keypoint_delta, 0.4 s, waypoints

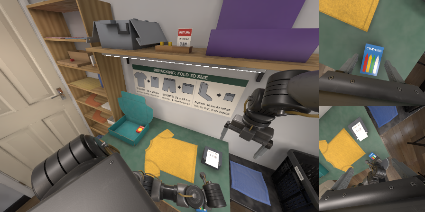R 320 376 266, 0 100 0, 70 0 -72, 110. L 233 755 196, 4 98 21, 98 0 -20, 76. Base. Head 46 34. Camera 796, 0 56 83, 100 0 0

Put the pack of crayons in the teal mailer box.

R500500500 L503523508496503483496503483
